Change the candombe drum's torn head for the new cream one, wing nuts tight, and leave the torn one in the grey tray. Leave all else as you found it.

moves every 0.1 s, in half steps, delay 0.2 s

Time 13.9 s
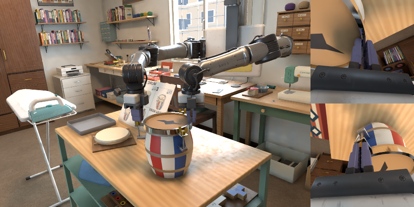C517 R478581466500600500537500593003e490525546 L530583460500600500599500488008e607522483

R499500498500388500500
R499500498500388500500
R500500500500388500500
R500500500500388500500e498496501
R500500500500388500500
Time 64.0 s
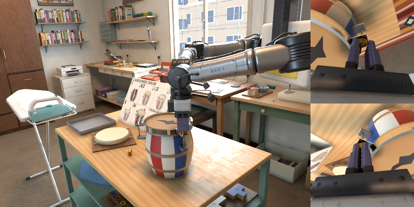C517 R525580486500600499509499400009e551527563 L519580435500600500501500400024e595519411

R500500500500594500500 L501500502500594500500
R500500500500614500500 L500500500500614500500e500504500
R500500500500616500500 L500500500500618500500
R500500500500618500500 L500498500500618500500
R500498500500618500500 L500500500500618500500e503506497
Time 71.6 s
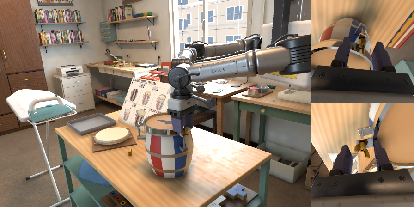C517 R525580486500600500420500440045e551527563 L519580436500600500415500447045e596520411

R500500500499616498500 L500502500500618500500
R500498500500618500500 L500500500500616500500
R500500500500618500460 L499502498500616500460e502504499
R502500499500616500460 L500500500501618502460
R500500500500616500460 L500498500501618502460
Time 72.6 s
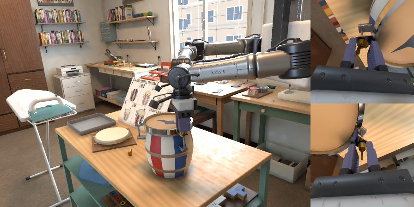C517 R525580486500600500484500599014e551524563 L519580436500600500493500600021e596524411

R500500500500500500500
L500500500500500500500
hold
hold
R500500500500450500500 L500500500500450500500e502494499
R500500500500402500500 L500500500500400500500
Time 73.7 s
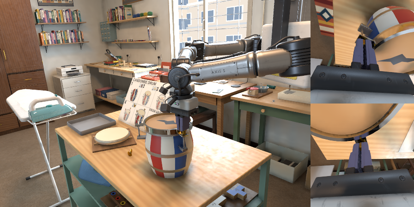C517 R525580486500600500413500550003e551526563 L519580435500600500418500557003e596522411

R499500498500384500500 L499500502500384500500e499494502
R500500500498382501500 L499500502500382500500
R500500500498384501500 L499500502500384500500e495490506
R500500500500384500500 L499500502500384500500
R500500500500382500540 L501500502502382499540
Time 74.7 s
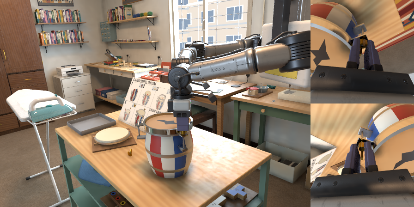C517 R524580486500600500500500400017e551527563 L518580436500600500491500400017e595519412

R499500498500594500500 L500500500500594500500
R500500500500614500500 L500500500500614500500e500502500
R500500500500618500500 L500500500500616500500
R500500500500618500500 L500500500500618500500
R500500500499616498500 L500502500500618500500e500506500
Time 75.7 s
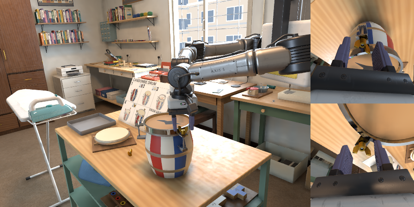C517 R524580486500600500401500514045e551526563 L518580436500600500403500523045e595522411

R500498500500616500460 L500500500501616502460
R500498500500618500460 L500498500500618500500e498504501
R500498500500610500467e499490498 L500500500500610500500
R500500500500566500500 L500500500500564500464
R498502501500518500500
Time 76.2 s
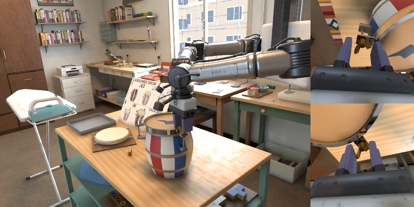C517 R525580486500600499469500595020e551525563 L519580435500600500478500597031e596523411

L500504500500500500500
R501502502500488500500 L500502500500488500500
R500502500500450500500 L500500500500450500500
R500502500500410500500 L500500500500412500500
R500502500500390500500 L500500500500392500500
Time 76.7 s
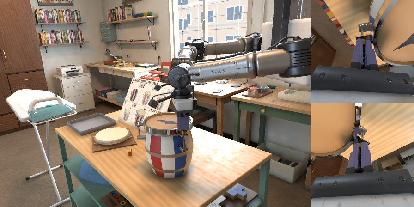C517 R524580486499600499478501598003e551524563 L519580435500600500487500599003e596522411

R501502502500384500500 L500500500500384500500e501496502
R501502502500382500500e500502500 L500500500500384500500
R501502502500382500500 L500500500500384500500
R501502502501382502500 L500500500500384500500
R501502502501382502500 L500500500500384500500e497492503
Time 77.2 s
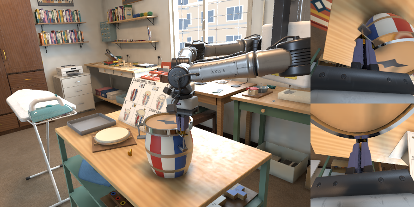C517 R524580486500600499409500540003e551525563 L519580435500600500412500548003e596522411

R501502502500382500500 L500500500500382500500
R501502502500382500500 L500500500500382500500
R500502500500382500500 L500500500500384500500e497490503
R498502501500382500540 L500500500500384500540
R498502501501382502540 L500500500500382500540
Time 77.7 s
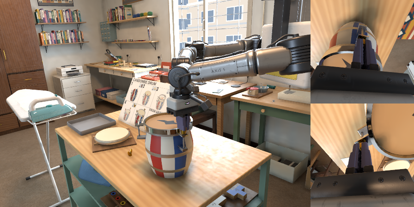C517 R525580486500600499423500436003e551526563 L519580435500600500418500442003e596521411

R498502501501390502540 L500500500502390499540e497492503
R500502500500430500538 L500500500500430500540
R500500500500482500500 L500500500500482500534
R500500500500546500500 L501502502500546500500
R500500500500594500500 L500500500500594500500
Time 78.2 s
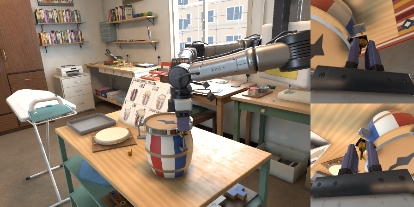C517 R524580486500600500511500401030e551527563 L519580435500600500502500400024e595518411

R500500500500614500500 L500498500500614500500e499508498
R500500500500616500500 L500500500500616500500
R500500500500618500500 L500502500500618500500e500504500
R502500499499618498500 L500502500500618500500
R502498499499618498500 L500498500500618500500
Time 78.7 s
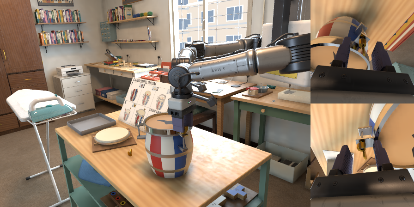C517 R524580486500600500428500431045e551526563 L519580435500600500422500438045e596521411

R498498501500616500500 L500500500500616500500e500502500
R498500501500616500500 L500500500501616502500
R500500500500618500460 L500500500501616502460
R502500499500618500460e500490500 L499500498500618500460e500506500
R502500499500616500460 L500500500500618500460
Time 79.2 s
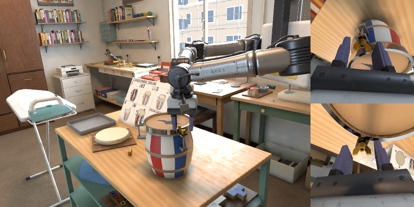C517 R524580486500600499403500524045e551526563 L519580436500600500406500533045e596522411

R500500500500616500500 L498500501500618500460e499500502
R500502500500608500460 L500502500500608500500
R500500500500568500500 L500498500501566502500
R498498501500524500500 L500500500500522500500
L500500500500504500500
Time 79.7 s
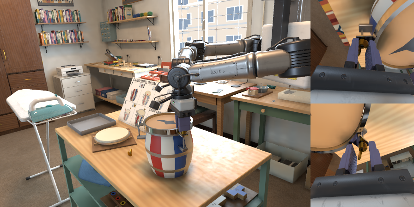C517 R525580486500600500478500597023e551525563 L519580435500600500487500599013e596523411

R500500500
hold
hold
R500500500500450500500 L500500500500450500500
R500500500500400500500 L500500500500400500500e500494500
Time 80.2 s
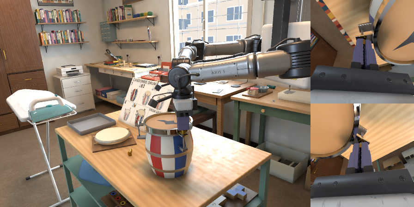C517 R525580486500600500488500599003e551525563 L519580435500600500497500600003e596523410

R500500500500386500500 L500500500500386500500
R500500500500384500500 L500500500500384500500e497490503
R500500500500382500500 L500500500500382500500
R500500500500382500500 L500500500500384500500
R500500500500384500500 L500500500500384500500
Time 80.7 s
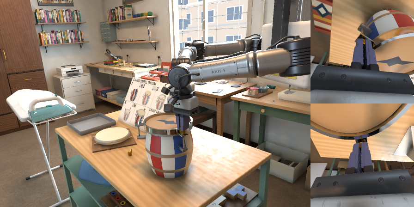C517 R525580486500600500413500550003e551525563 L519580435500600500418500557003e596522411

R500500500500384500500 L500500500500384500500e497490503
R500500500500384500500 L500500500500384500500
R500500500500384500500 L500500500500382500500
R500500500500382500500 L500500500502382499500e500494500
R500500500500382500540 L500500500502384499540
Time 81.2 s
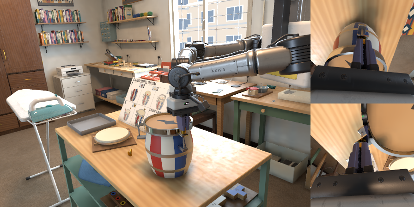C517 R524580486500600500417500444003e551526563 L519580435500600500412500452003e596521411

R500500500500384500540 L498500501500384500540e497488505
R502500499500392500540 L500500500500390500540
R500500500500430500540 L500500500500430500540
R500500500500480500540 L500498500500482500500
R500500500500544500500 L500498500500544500500
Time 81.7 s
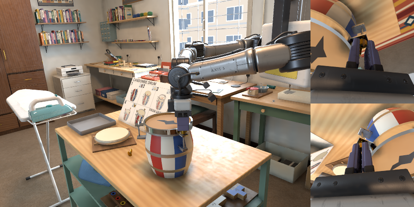C517 R524580486500600500509500400014e551527563 L519580435500600500501500400023e595519411

R500500500500594500500 L500500500500594500500
R500500500500614500500 L500502500500614500500e498504501
R500500500500618500500 L500502500500618500500
R500500500500618500500 L500498500500618500500
R500500500500618500500e500490500 L500500500500616500500e498502501
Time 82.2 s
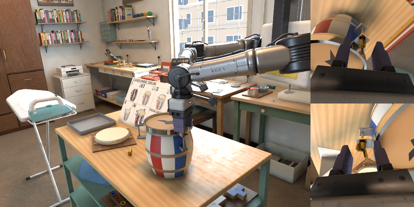C517 R525580486500600500445500417045e551527563 L519580435500600500437500422044e596520411

R500500500500618500500 L500500500500616500500
R500500500500616500500 L500500500500618500500
R500500500500616500500 L500500500500618500500
R500500500500618500460 L500500500500618500460e500504500
R500498500500618500460 L500500500500616500460
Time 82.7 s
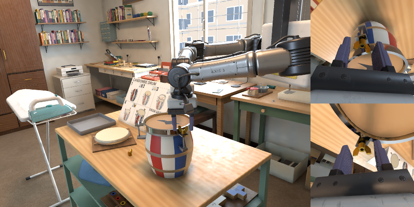C517 R525580486500600500401500514045e551525563 L519580435500600500403500523044e596522411

R500498500500618500460 L500500500501616502460e501500498
R500500500500616500460 L500502500500618500500
R500502500500608500467 L500500500500610500500
R500500500500566500500 L500500500500566500464
hold
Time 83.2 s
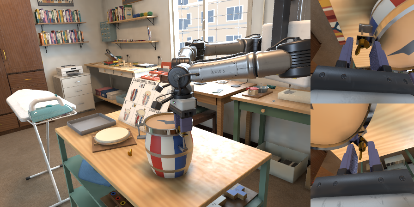C517 R525580486500600500478500597015e551524563 L519580436500600500487500599027e596524411

R500500500500498500500 L500500500500498500500
R500500500500490500500 L500500500500488500500
R500500500500470500500 L500500500500460500500e502494499
R500500500500446500500 L500500500500430500500
R500500500500426500500 L500498500500414500500e501492502
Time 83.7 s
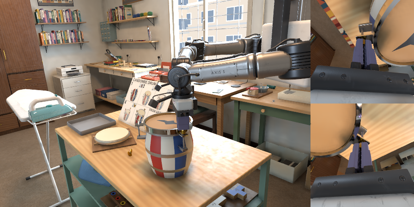C517 R525580486500600500481500598003e551524563 L519580435500600500488500599003e596524410

R500498500500414500500e500502500 L500498500500410500500
R500496500500412500500 L500494500500410500500
R500494500500416500500 L498494501500416500500
R500500500500448500500 L500500500500448500500
R500498500500482500500 L501498502500482500500
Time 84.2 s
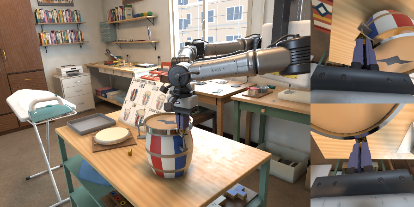C517 R524579486500600500415500553003e551525563 L518579435500600500415500553003e596521411

L500498500
hold
R500498500 L500498500
R501488502 L500490500
R501476504 L502478499
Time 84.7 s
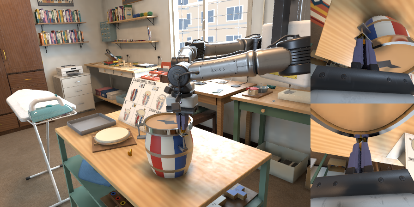C517 R524579486500600500411500546003e551524563 L519579435500600500411500546003e596521411

R504466513 L509468502
R510462528 L522468504
R524474560 L551488510
R536498587 L577514515
R542538598 L591548517e553508447
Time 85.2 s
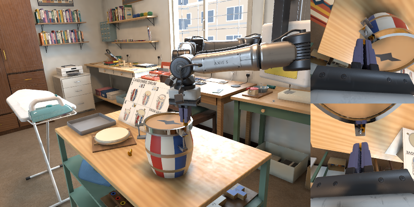C517 R526571491500600500411500546003e551520567 L522572436500600500411500546003e598518409

R537572591 L588578516e547522455
R530600573 L573598514e531538470
R523616556 L560610512e521548479
R520624546 L548616509e514552490
R519624544 L544618508e509556495
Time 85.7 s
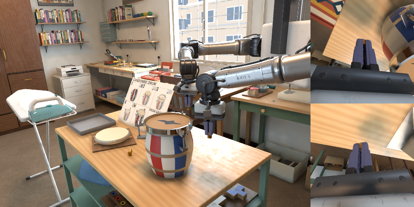C517 R536591515500600500411500546003e550529594 L545594440500600500411500546003e610525396

R517618543 L542612506e508552498
R516612539 L538602508e506548500
R512592526 L525584505e500542506
R504568513 L513562502e498528507
R499548504 L504542499
